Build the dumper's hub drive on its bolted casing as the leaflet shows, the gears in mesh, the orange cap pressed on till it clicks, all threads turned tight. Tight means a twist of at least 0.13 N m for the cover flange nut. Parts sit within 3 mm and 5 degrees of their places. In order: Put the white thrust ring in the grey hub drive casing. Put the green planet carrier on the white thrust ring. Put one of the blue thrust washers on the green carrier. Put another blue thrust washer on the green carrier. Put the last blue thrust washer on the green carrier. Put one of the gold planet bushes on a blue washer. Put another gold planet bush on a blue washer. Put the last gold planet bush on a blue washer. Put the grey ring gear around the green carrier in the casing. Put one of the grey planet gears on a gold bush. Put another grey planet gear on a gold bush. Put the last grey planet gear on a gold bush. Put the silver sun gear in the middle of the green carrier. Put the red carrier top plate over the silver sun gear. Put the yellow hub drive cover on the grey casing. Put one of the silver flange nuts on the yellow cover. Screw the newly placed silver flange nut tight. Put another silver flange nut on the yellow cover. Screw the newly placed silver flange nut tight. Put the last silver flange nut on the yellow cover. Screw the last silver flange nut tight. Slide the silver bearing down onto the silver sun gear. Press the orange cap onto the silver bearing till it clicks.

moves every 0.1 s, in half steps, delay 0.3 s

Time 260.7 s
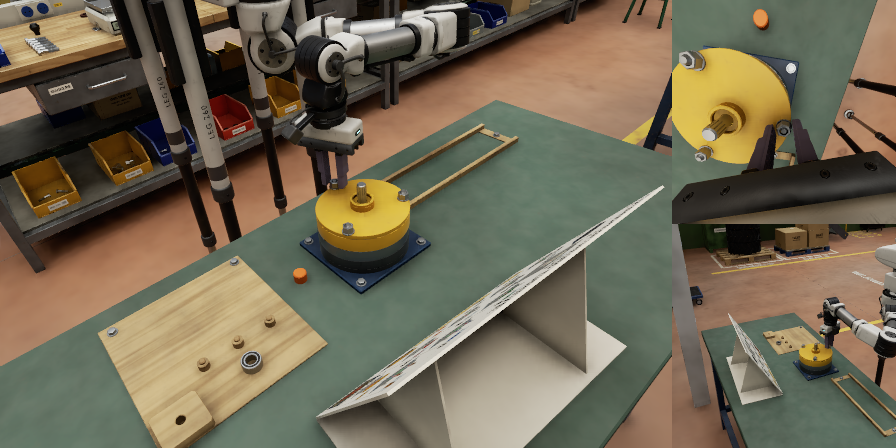C539 R493620430501600499412501547024e554574495

R497500501497386501500
R499500502499380502500
R500500500499380502500
R500500500497380501500
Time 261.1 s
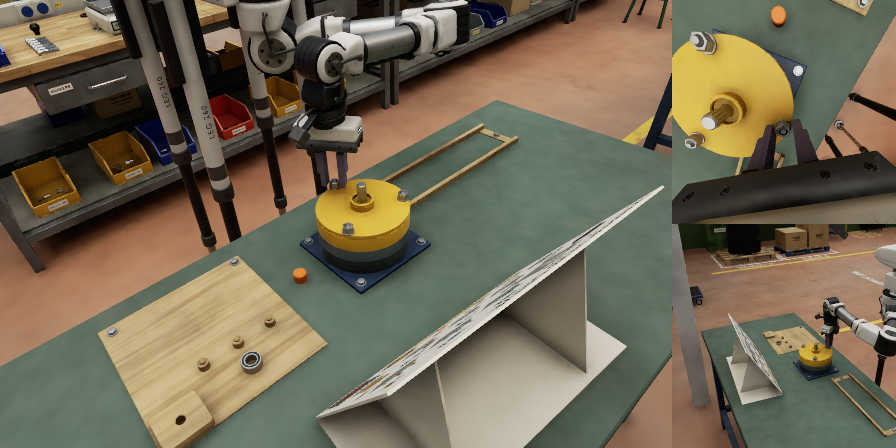C539 R493620430501600499402501519024e553572495

R498500499497378501500
R499500497497378501500
R501500498499380502500
R500500500499380502500
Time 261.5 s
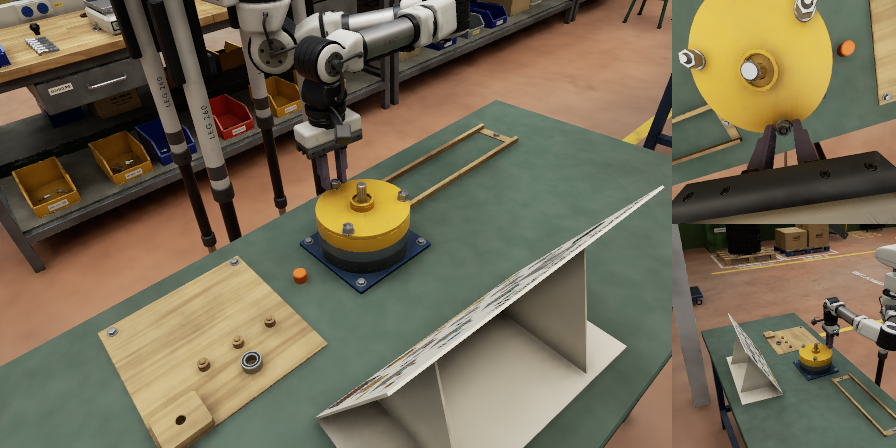C539 R493620430501600499429500429024e553564497

R500500500497380501500
R501500498497380501500
R501498498497378501500
R501500498497378501500
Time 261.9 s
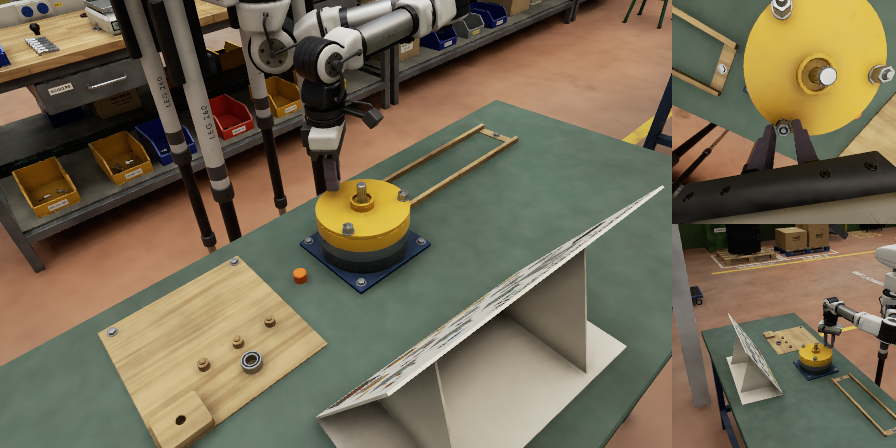C539 R493620430501600500498500400024e552559497

R502500501497380501500
R502500501497380501500e497490503
R502498501497380501500
R500500500497380501500e500498500
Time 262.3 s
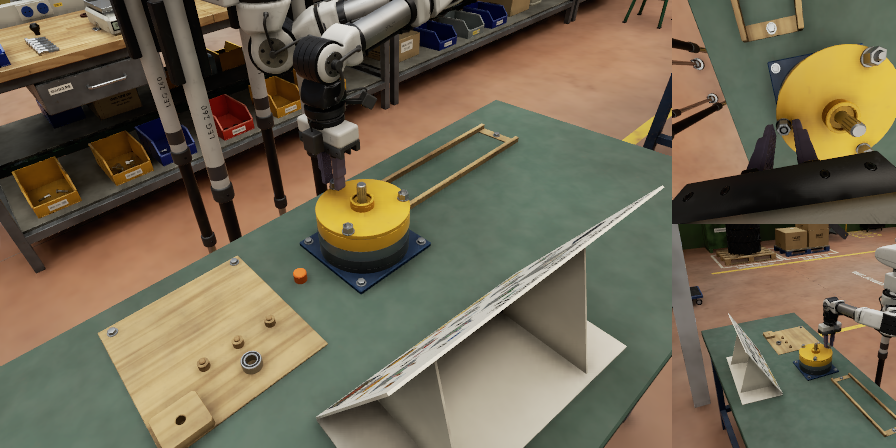C539 R492620429501600499575499434024e550552497

R500500500499378502500e503508499
R500500500497378501500
R502500501497380501500e499496504
R501500503497380501500e500506500
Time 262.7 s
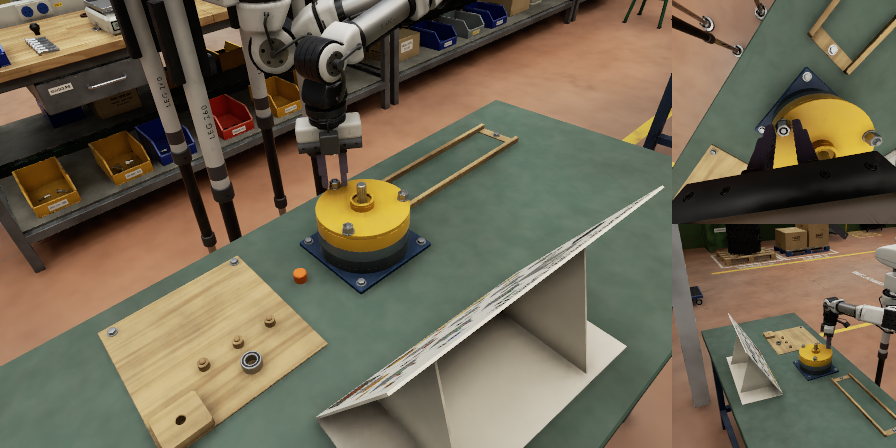C539 R493620429501600499599499515024e549549498

R500500500499380502500
R500500500499382502483e501504498
R500500500497418501500e504516499
R500500500498464499500
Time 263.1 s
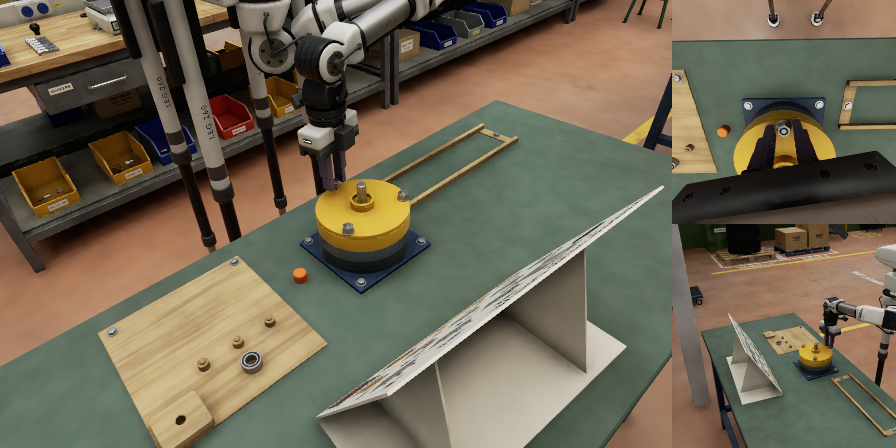C539 R493620430501600499552500586024e549549499

hold
R500500500
hold
hold
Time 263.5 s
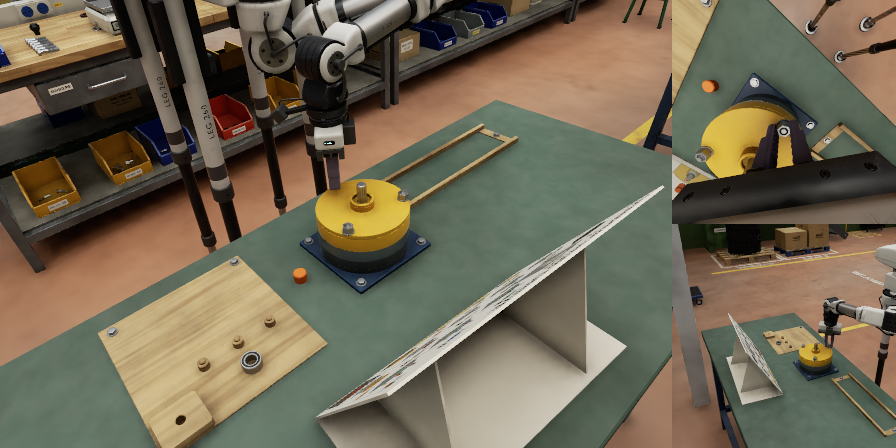C539 R493620430501600499496501600017e550550498

R500500500502548501500
R500500500503598499500e509534497
R500500500503620499500
R498500499503620499500
R498500499503620499500
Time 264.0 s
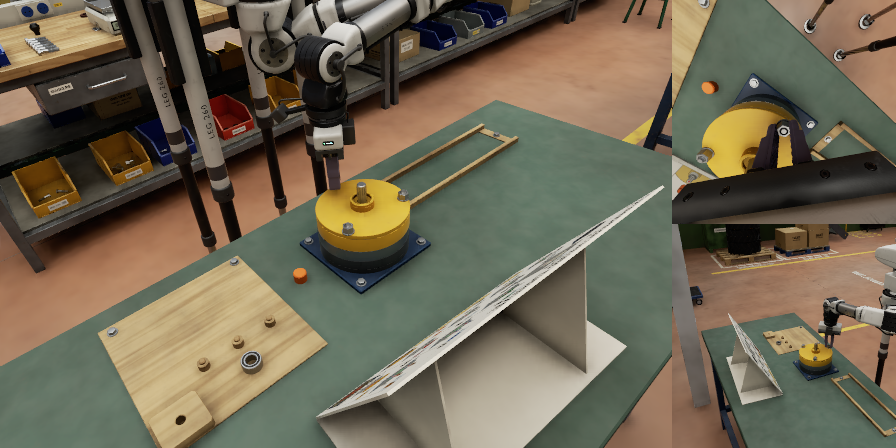C539 R493620430501600499508501600016e550551498

R498500499503622499500e509538492
R498500499503622499500
R498500499503620499500
R498500499503620499500
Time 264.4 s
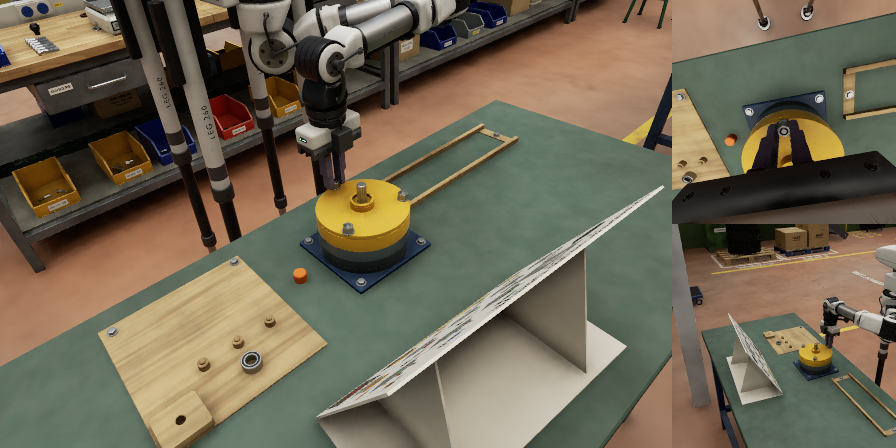C539 R493620430501600499581500559016e552559497

R498500499503622499500e503532490
R498500499503622499500
R496500499503622499500
R496500501501622498500
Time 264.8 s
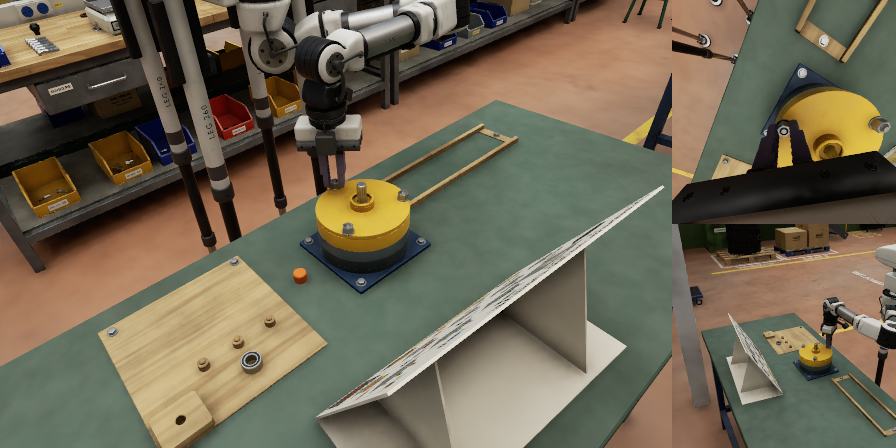C539 R493620430501600499597499476016e553565496

R497500501501622498500e500528494
R497500501503620499500
R497500501503620499500e502504501
R497500501503622499500e499486502
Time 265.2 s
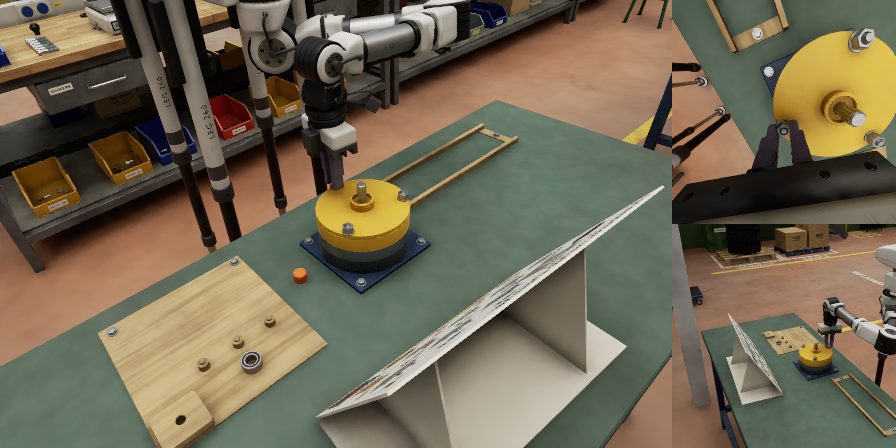C539 R493620430501600499543499410016e553571495

R497500501503622499500
R497500501504622499500
R497500501504622499500e501510496
R497500501503622499500e499484502
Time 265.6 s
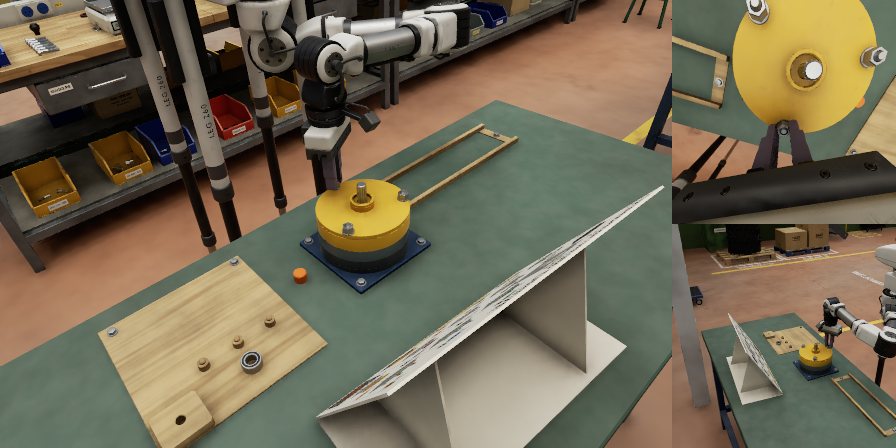C539 R493621430501600499459499409016e554573495

R497500501503622499500
R499500502503622499500
R499500502503612499500
R497500501503572499500
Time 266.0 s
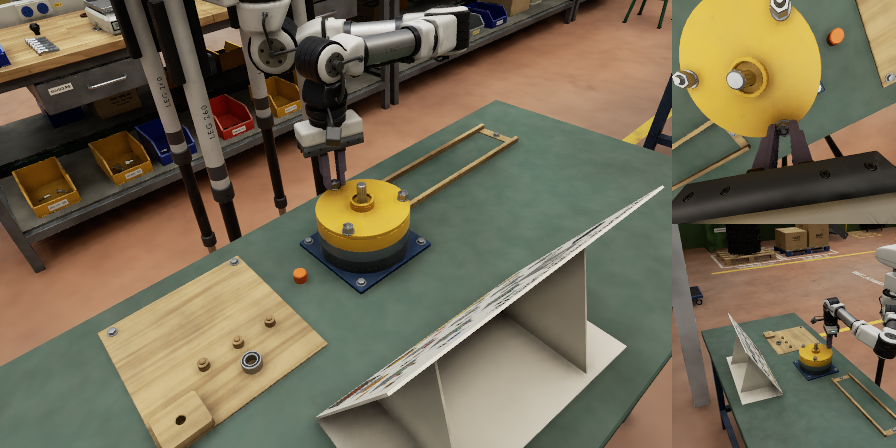C539 R493621430501600499404500474016e554574495

hold
R497500501501506498500
hold
hold
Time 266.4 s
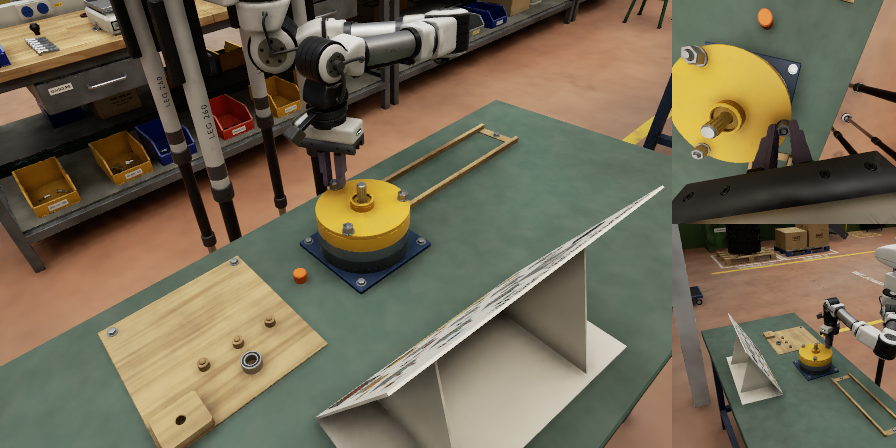C539 R493621430501600499411501545016e554576495

R500500500500500500500
hold
hold
hold
R500500500500500500510
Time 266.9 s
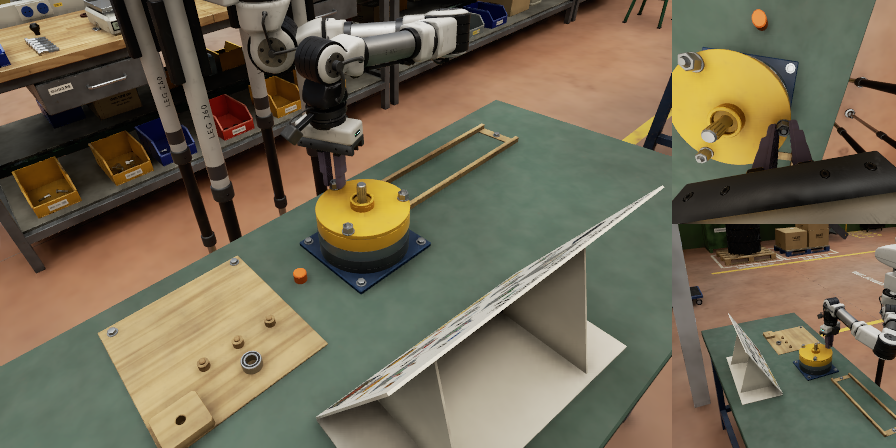C539 R493621430501600499412501548016e554576495

R500500500500500500508
hold
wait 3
R500500500500496500500
R497500501500460500500
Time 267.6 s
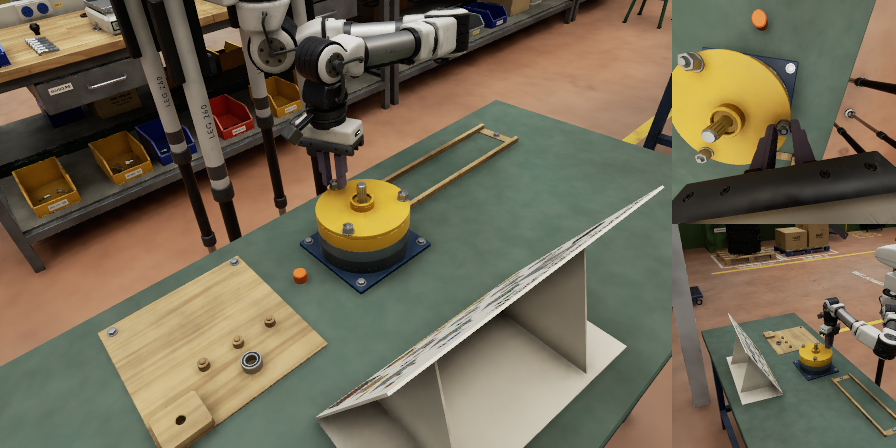C539 R493621430501600499412501548024e554576495

R497500501499414502500
R497500501497386501500
R500500500497380501500
R500500500497380501500
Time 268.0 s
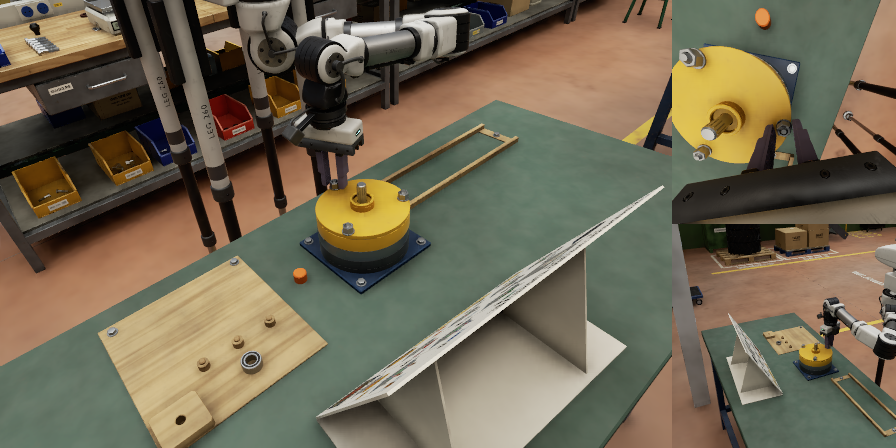C539 R493621430501600499405501530024e554574495

R500500500499378502500
R498500499499378502500
R501500498497380501500
R501500498497380501500
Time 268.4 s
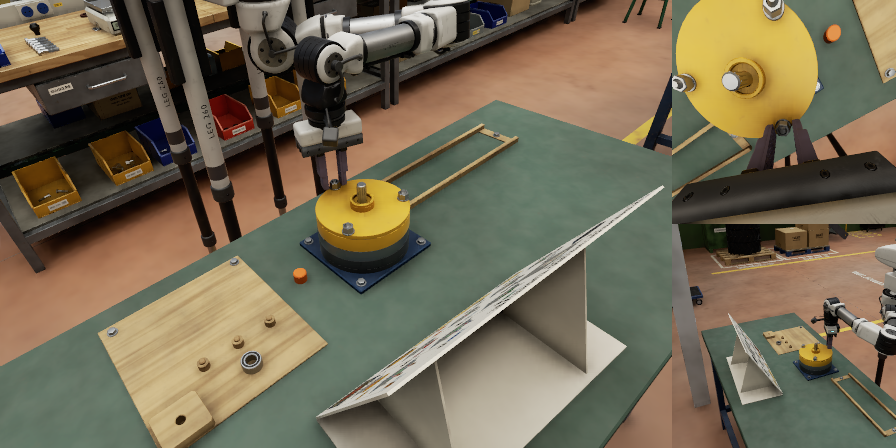C539 R493621430501600499415500447024e553569496

R500500500499380502500
R498500499499378502500
R501500498497378501500
R501500498497380501500
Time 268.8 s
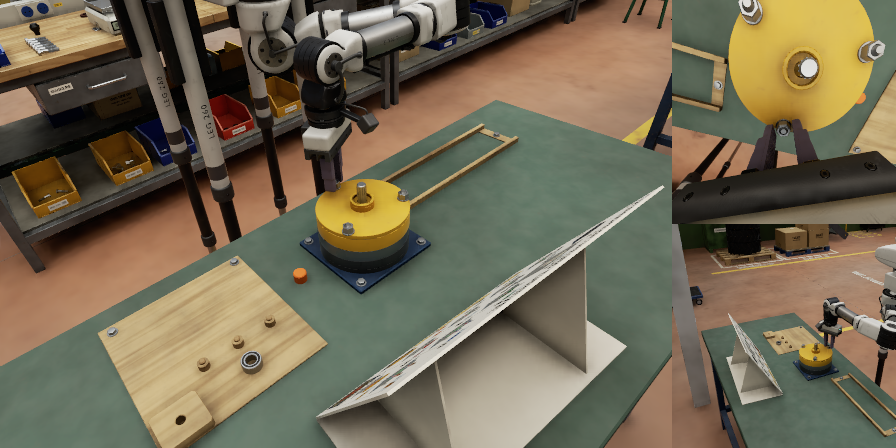C539 R493621430501600499475499403024e553564496

R500500500497380501500
R502498501497380501500
R502500501497380501500
R502500501497378501500
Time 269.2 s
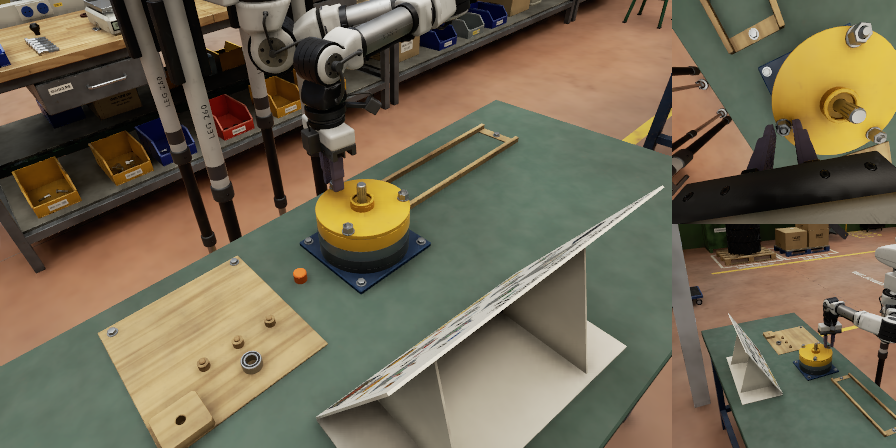C539 R492621429501600499558499419024e552558497

R500500500497378501500
R500500500499380502500e500498500
R500500500499380502500e502504501
R503500499497380501500e502506501
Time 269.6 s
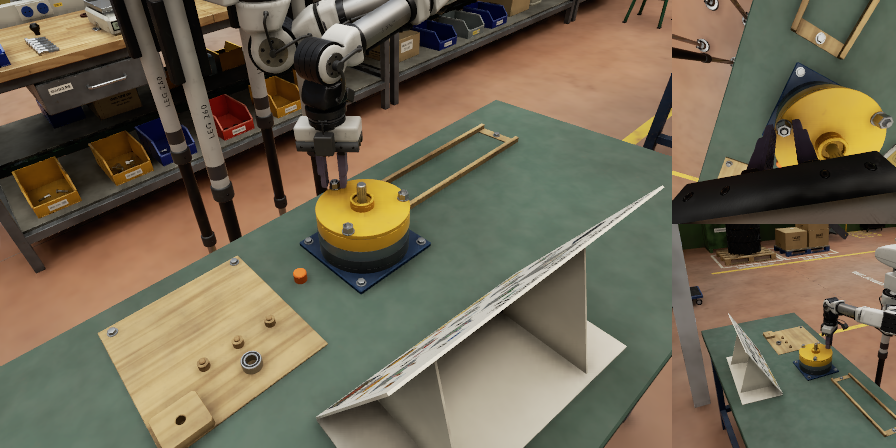C539 R493621429501600499600499492024e550550498

R502500501498378499500e502504501
R499500502497378501500
R500500500497382501483e502506501
R500498500499418502500e506518500
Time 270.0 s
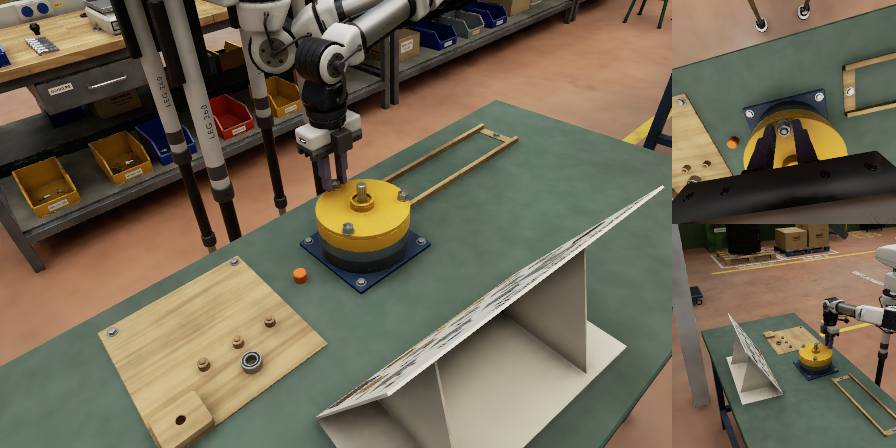C539 R493621429501600499570500571024e549549498

R500500500
R500500500500494500500
hold
hold
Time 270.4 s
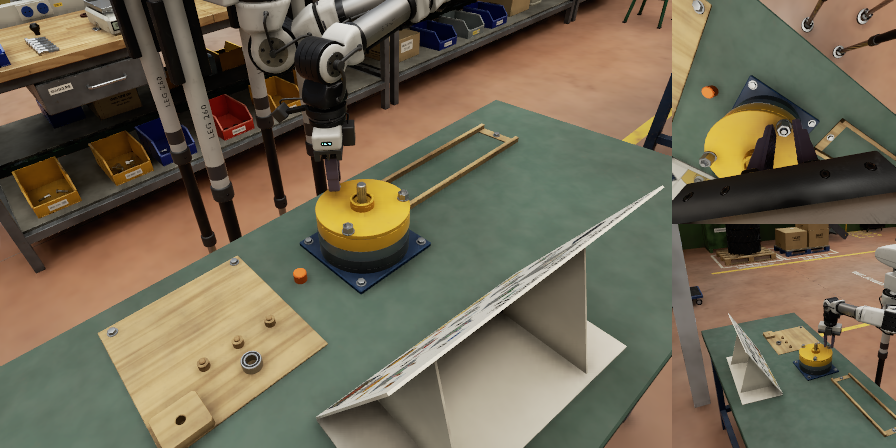C539 R493621430501600499500501600022e550550498

R500500500501548498500
R500502500501596498500
R500502500503618499500e511542493
R500502500503620499500
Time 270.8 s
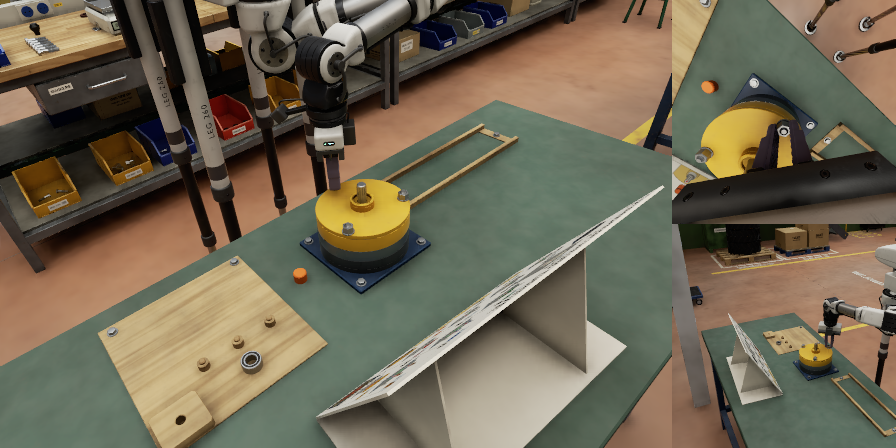C539 R493621430501600499500501600016e550551498

R498502499503622499500
R498502499503622499500
R498502499503620499500
R498502499503620499500e505534491
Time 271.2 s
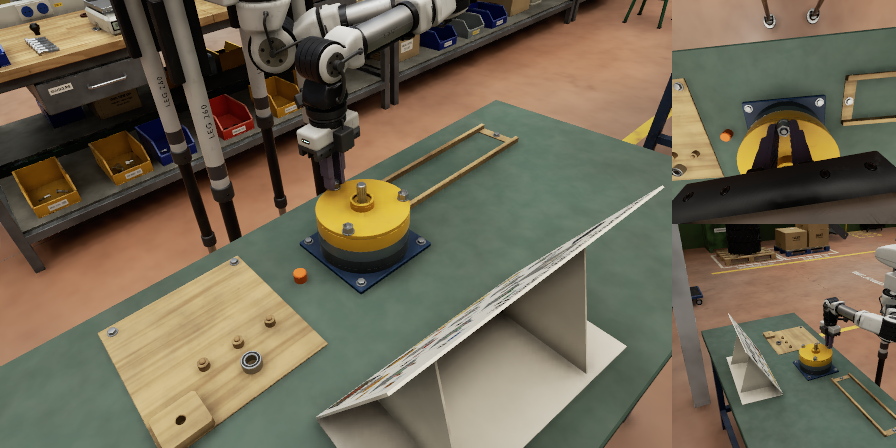C539 R493621430501600499575500566016e552558498

R498502499503620499500
R498502499503622499500
R498502499503622499500e502528492
R496502499503622499500
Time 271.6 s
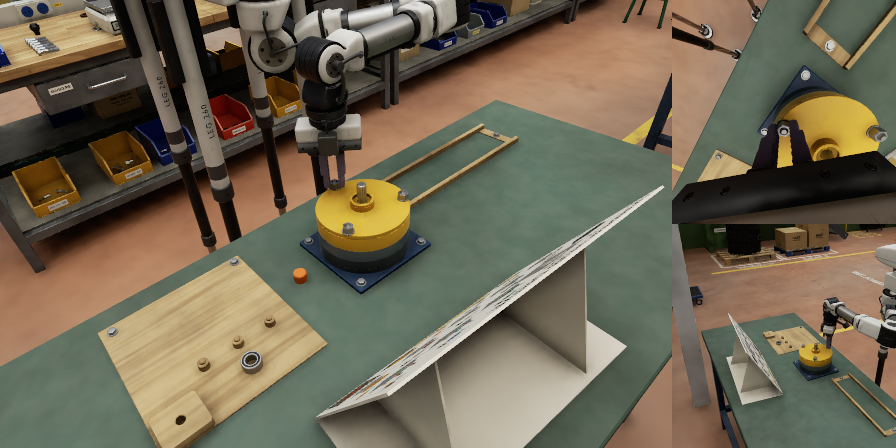C539 R493621430501600499599499486016e553564497

R496502501503620499500
R496502501502620501500e503530497
R497502501502622501500
R497502501503622499500
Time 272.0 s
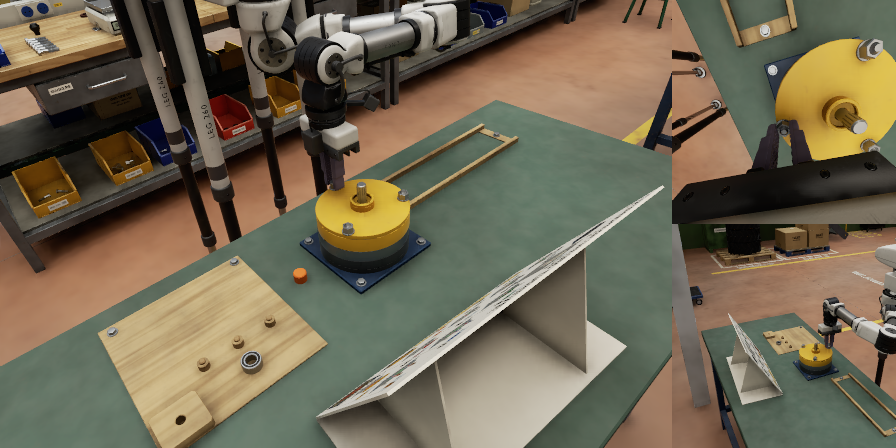C539 R493621430501600500552499415016e553570495

R497502501503620499500e498488499
R497502501503620499500
R497502501503622499500
R497502501503622499500
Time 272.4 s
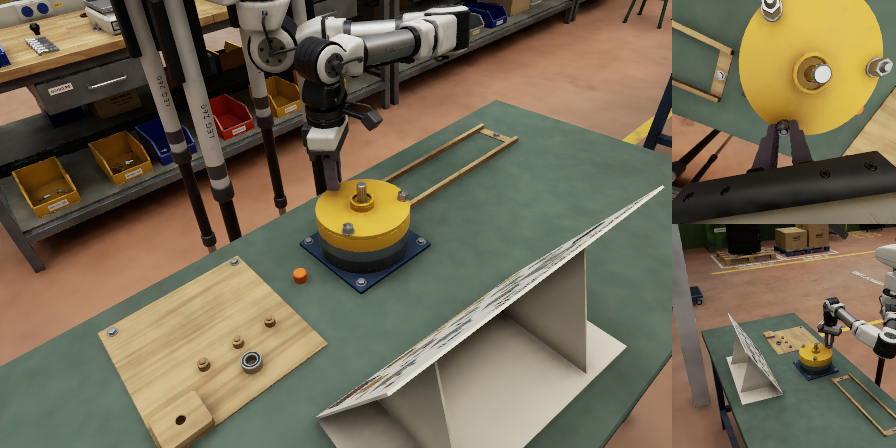C539 R493621430501600499459499409016e554574495

R497502501503622499500e499498497
R499502502503620499500e499478504
R499502502503620497500
R499502502503614497500
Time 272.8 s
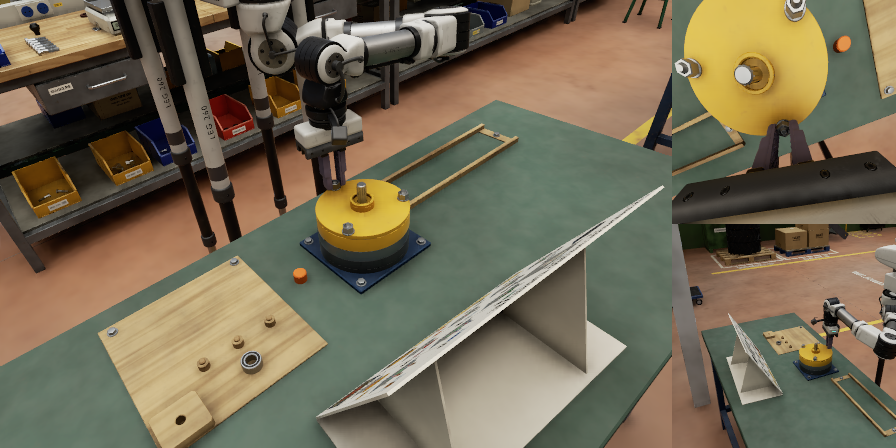C539 R493621430501600498407500463016e554575495

R499502502503574499500
hold
hold
R497500501503500499500
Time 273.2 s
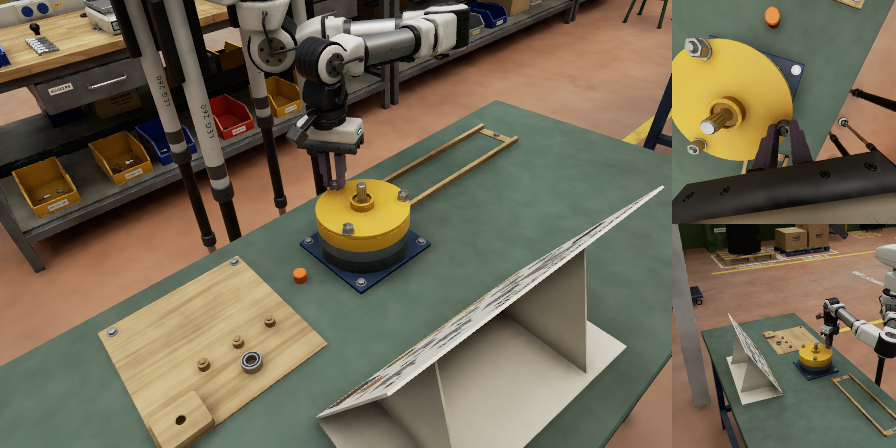C539 R493621430501600499409501542016e554574495

hold
hold
R499500502500500500510
R499500502500500500508
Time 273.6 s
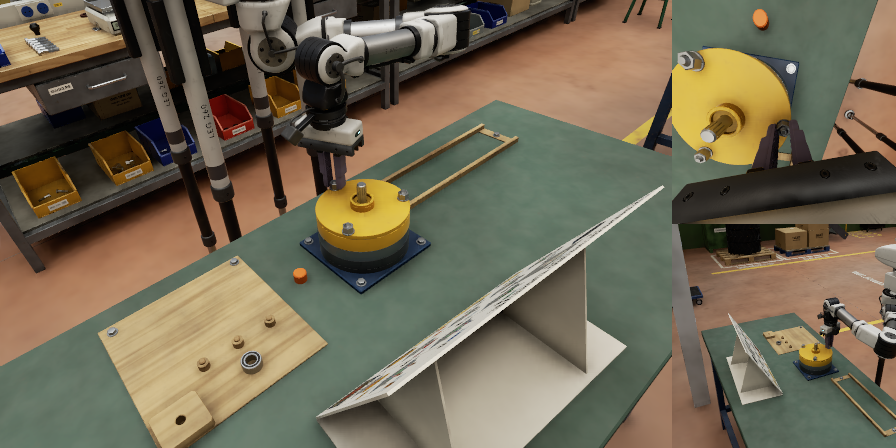C539 R493621430501600499412501547016e554575495

hold
hold
R500500500500490500500
R500500500500450500500
R500500500499408502500
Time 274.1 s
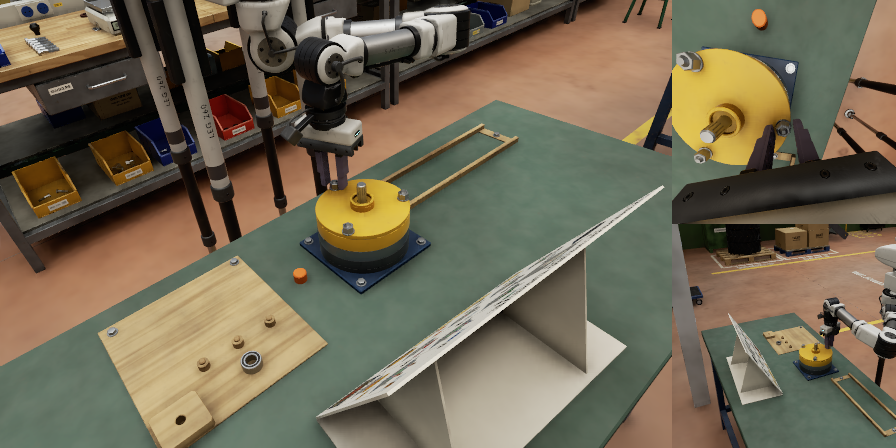C539 R493621430501600499412501548026e554574495

R498500499497384501500
R498502499497380501500
R500500500497380501500
R500500500497378501500
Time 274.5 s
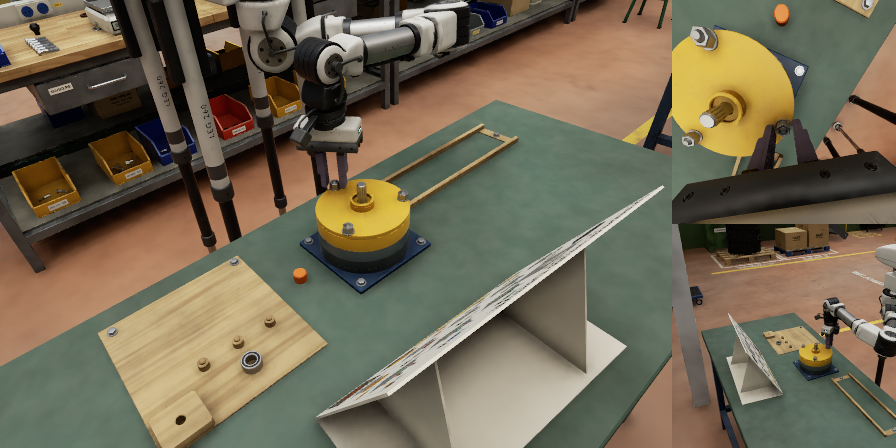C539 R493621430501600499401501516024e554572495

R500500500497378501500
R498500499499380502500
R500500500499380502500
R501500498497380501500
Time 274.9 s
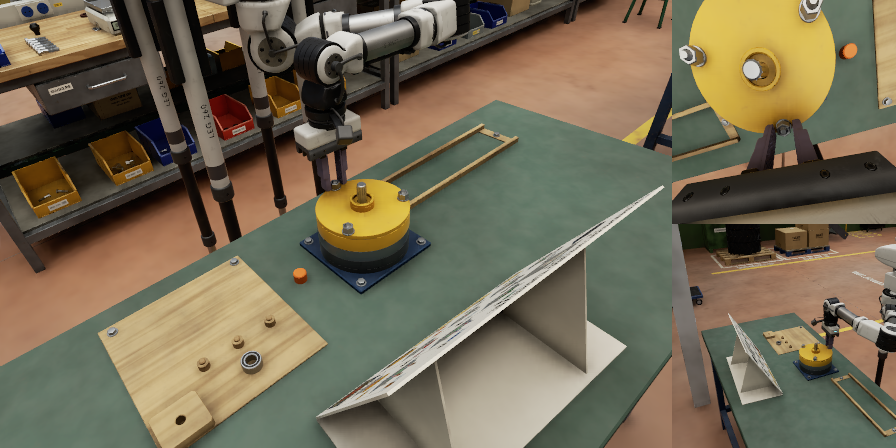C539 R493621430501600499424500434024e553567496

R501500498497380501500
R500500500497378501500
R500500500497378501500
R500500500497380501500
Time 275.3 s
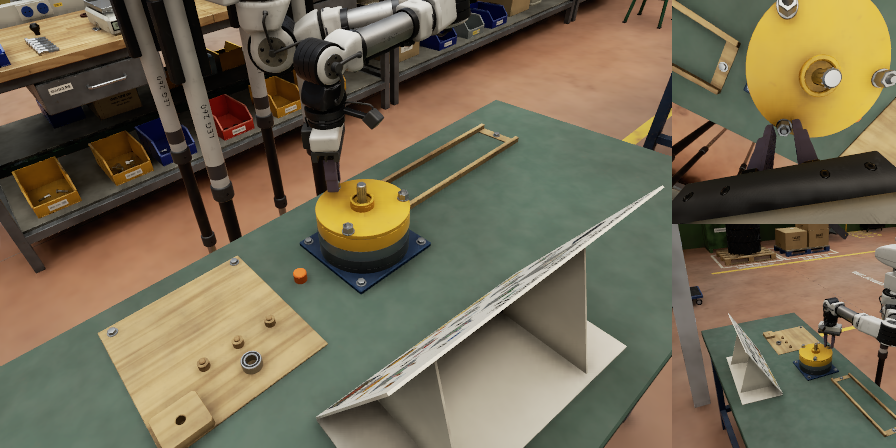C539 R493621430501600500501500400024e552561496

R501498498497380501500
R503498499497380501500
R502500501497378501500
R500500500497378501500e499498502
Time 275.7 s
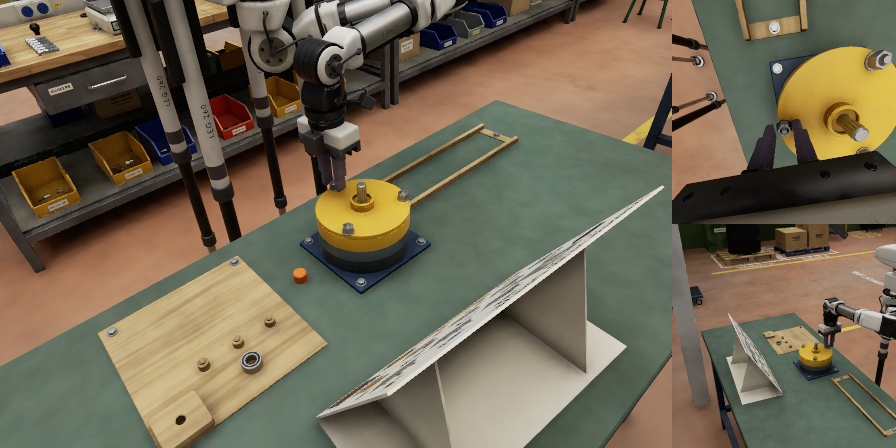C539 R493621430501600499578499437024e551554497

R500500500497380501500
R500500500497380501500e502508501
R502500501497380501500e502506501
R500500500497380501500
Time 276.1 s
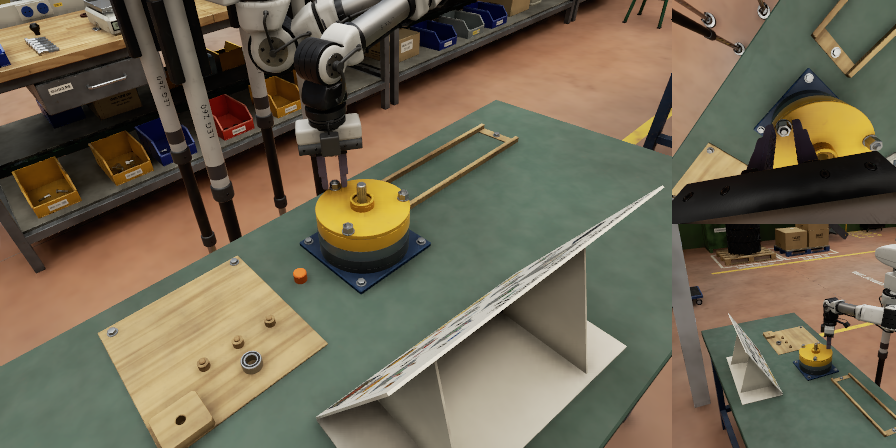C539 R493621429501600499596499530024e549549498

R502500501499378502500e500500500
R499500502499386502483e502508501
R500500500497428501500
R500500500500472500500
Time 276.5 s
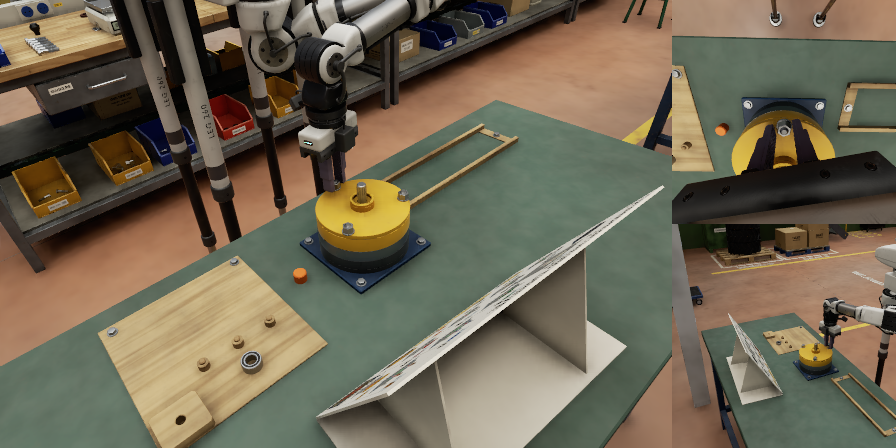C539 R493621429501600499549500587024e549548498

R500500500
R500500500500500500500
hold
hold
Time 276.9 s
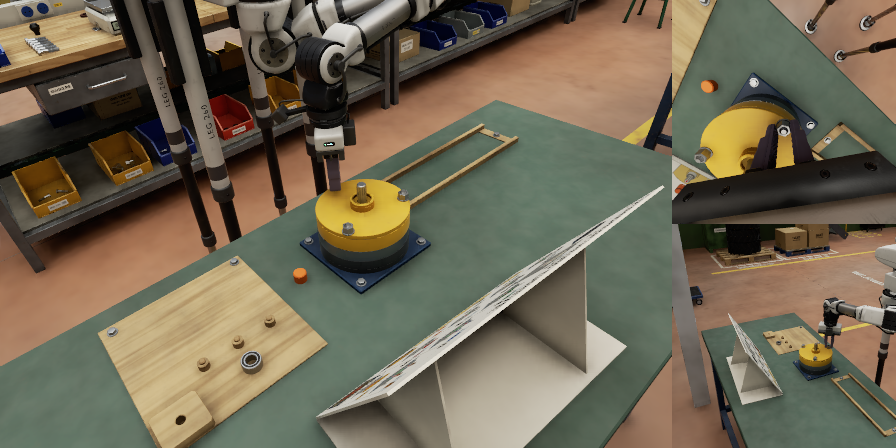C539 R493621430501600499497501600017e549549498

hold
R500500500500546500500
R498500499503592499500
R498502499503612499500e513540494
R498502499503614499500
R498502499503614499500
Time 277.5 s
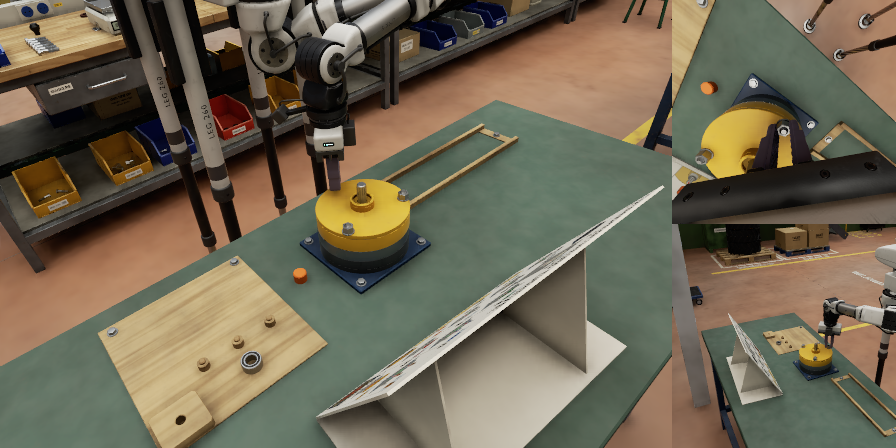C539 R493621430501600499508501600016e550550498

R498502499503614499500
R498502499503614499500e508538494
R498502499503614499500
R498502499503614499500
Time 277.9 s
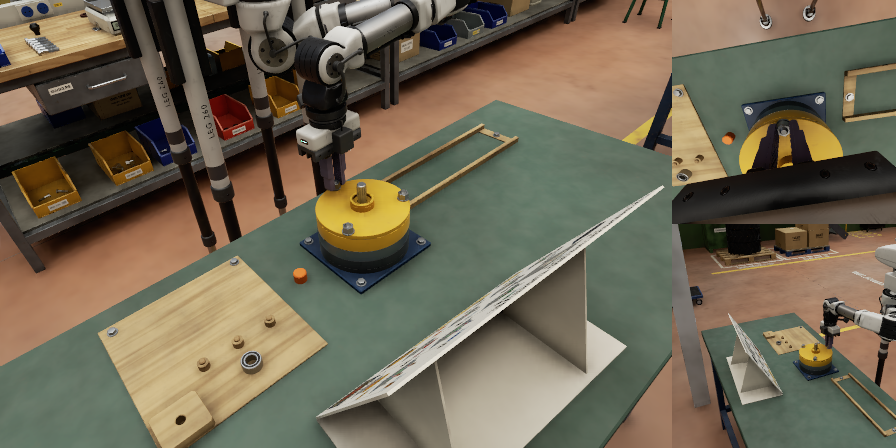C539 R493621429501600499578500562016e552557497

R497502501503614499500
R497502501503614499500
R497502501503614499500e502530492
R497502501503616499500
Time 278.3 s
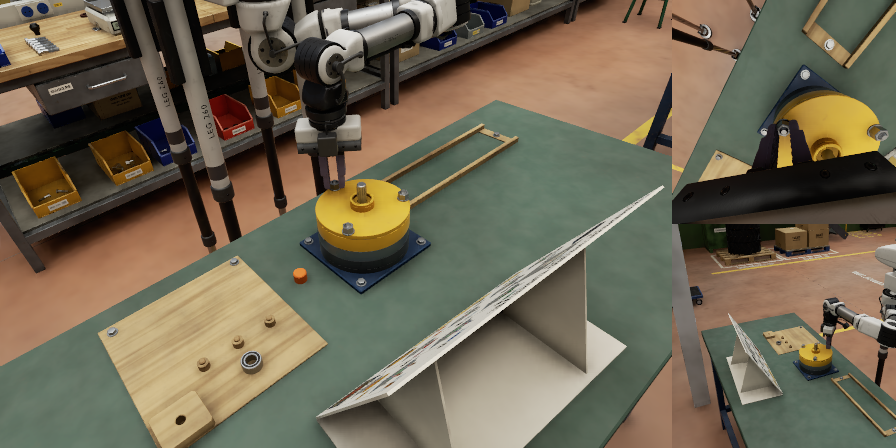C539 R493621429501600499599499485016e553564496

R497502501503616499500
R497502501503614499500
R497502501503614499500e502526494
R497502501503614499500
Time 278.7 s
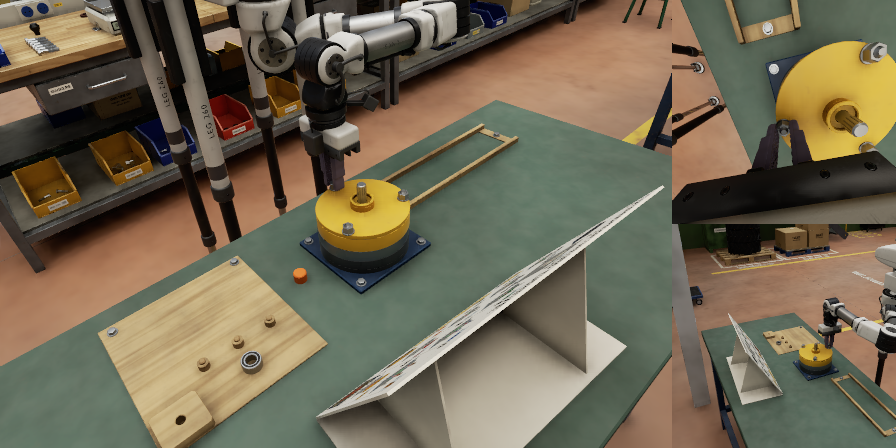C539 R493621430501600499547499412016e553570496

R497502501503614499500
R497502501503614499500e502500501
R499502502503614499500e501484504
R499502502503614499500
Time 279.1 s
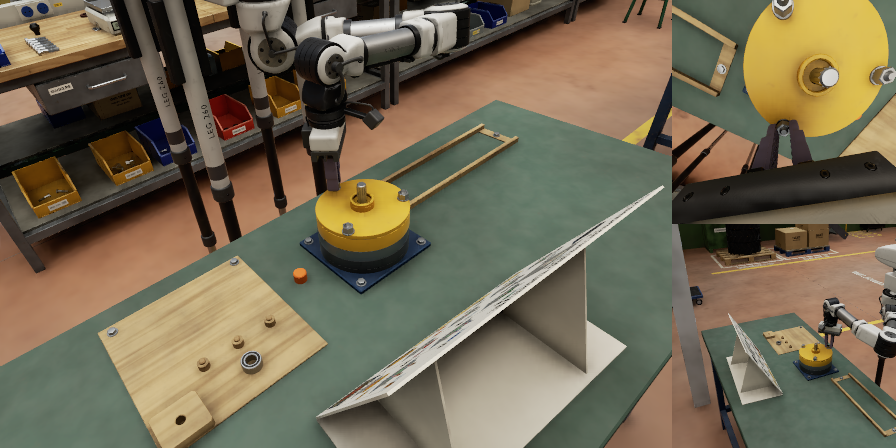C539 R493621430501600499468499405016e554575495

R499502502503612499500
R497502501503592499500
R497502501503570499500
R497502501503552499500
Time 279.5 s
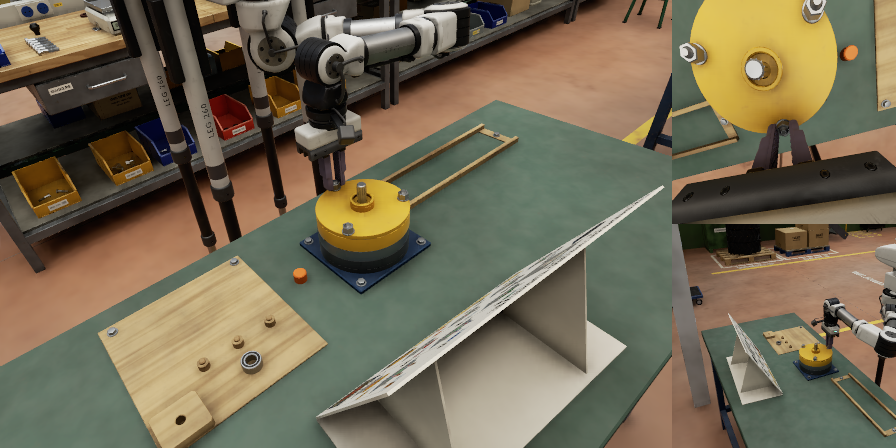C539 R493621430501600499413500450016e554574495

R497502501501540498500
R497502501501528498500
R497502501500520500500
R497502501502512501500
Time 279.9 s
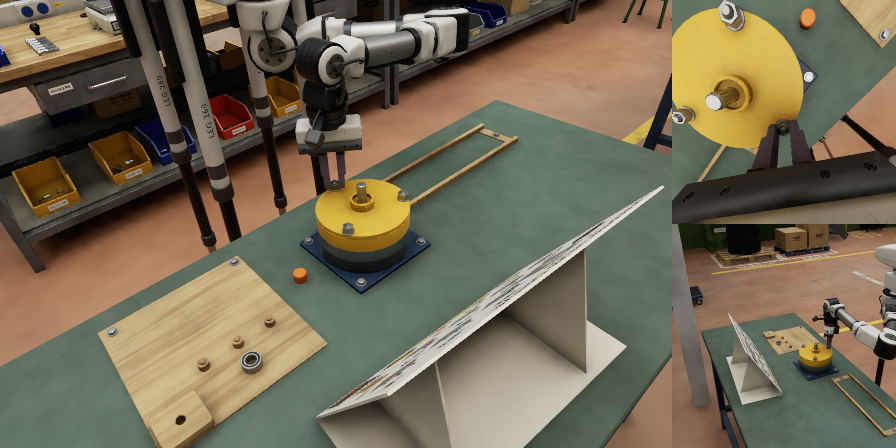C539 R493621430501600499400501503016e554576495

hold
hold
R500500500500500500500
hold
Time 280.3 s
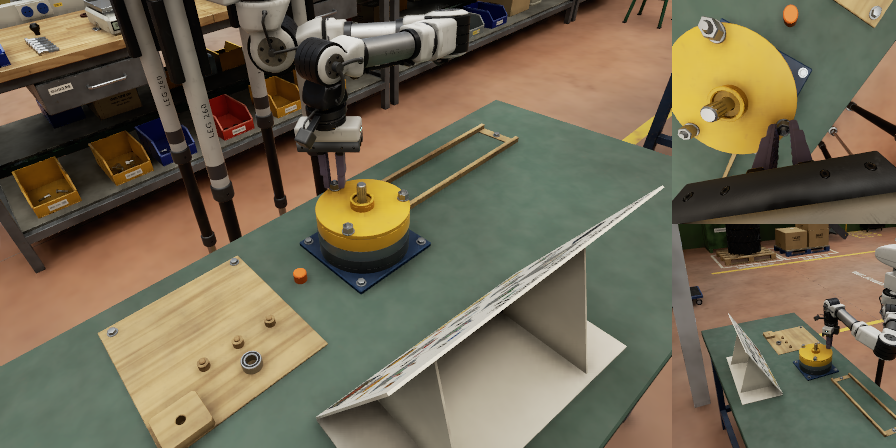C539 R493621430501600499402501518016e554576495

hold
hold
R500500500500500500510
R500500500500500500508
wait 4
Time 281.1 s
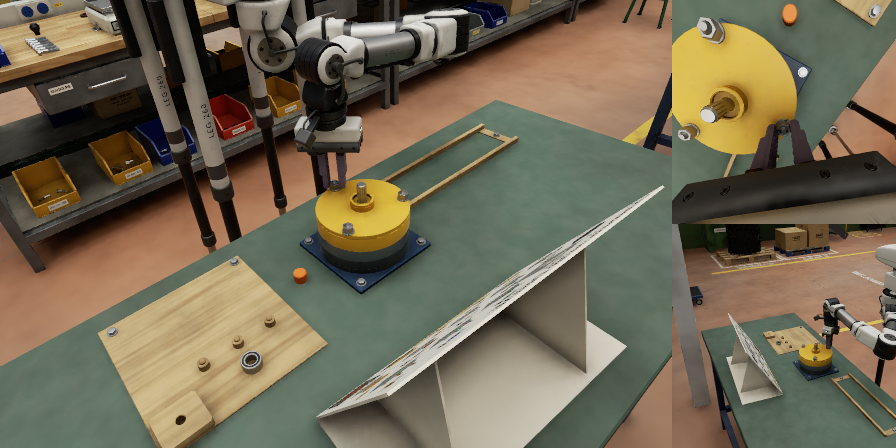C539 R493621430501600499402501518026e554576495

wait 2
R498478499500502500500
R497456497e500454500
R492450480500498500500e493428483
R484458459500494500520
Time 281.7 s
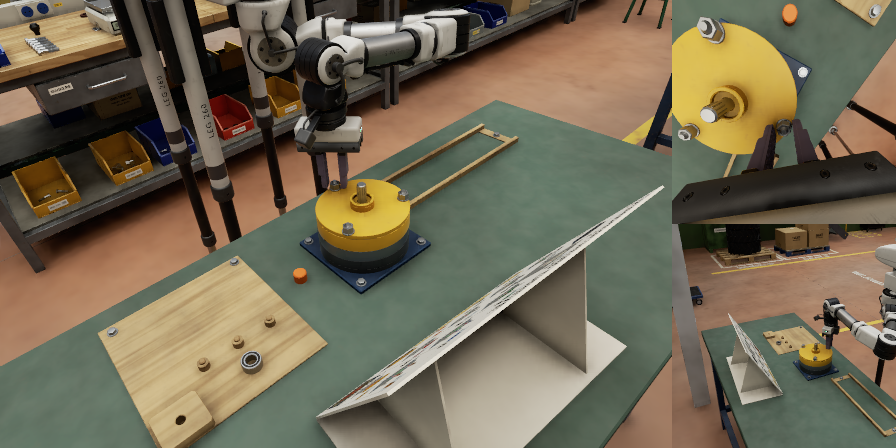C539 R493621430501600499402501518024e554576495

R472478432502494501500
R462498410502494501500
R459512400500494500500
R458518402
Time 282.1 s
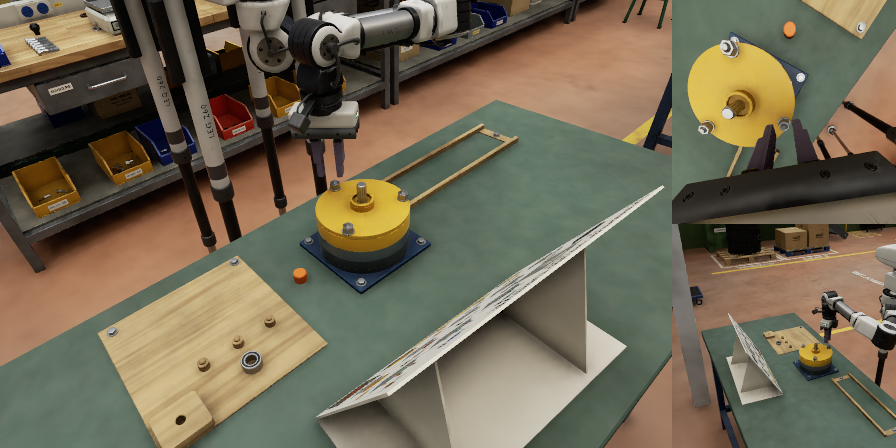C539 R491611424501600499401501516026e551564486

R460522403498496499500
R458526402500494500500
R459526400500492500500
R460526401497492501500
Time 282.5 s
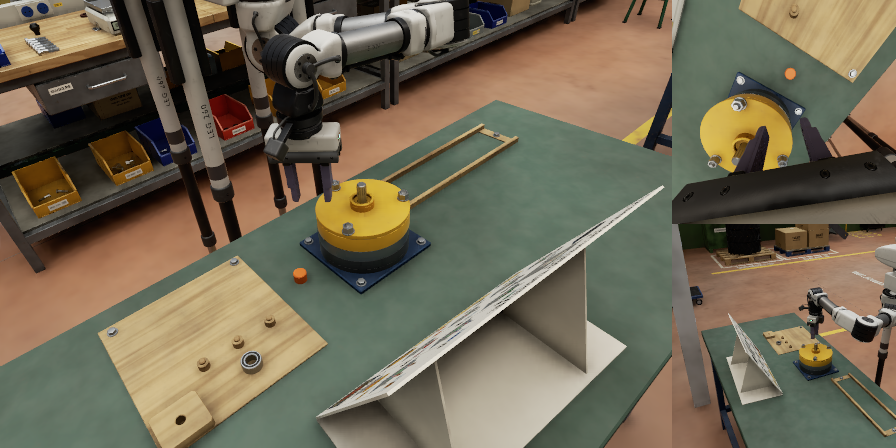C539 R482614404501600500401501513044e544563464

R460526401498494499500
R460528403498496499500
R460530403498496499500
R462532404498494499500
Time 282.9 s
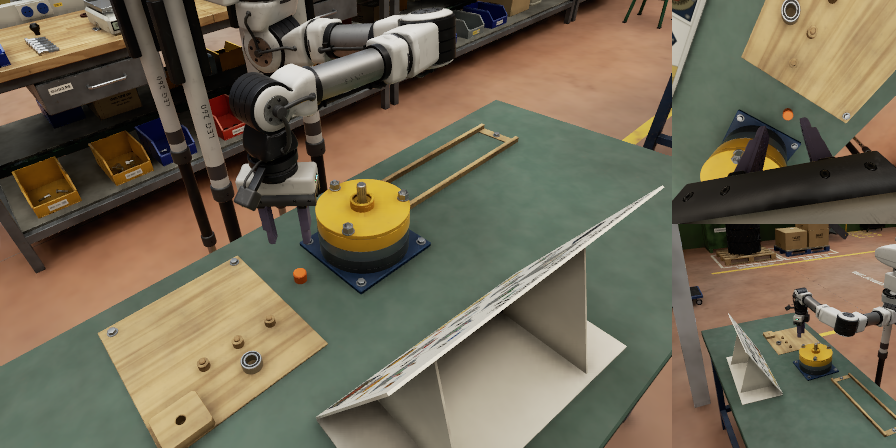C539 R475618385500600500400500508044e536565450

R461536405500494500500
R465542413500494500500
R473546434
R484542459498496499500
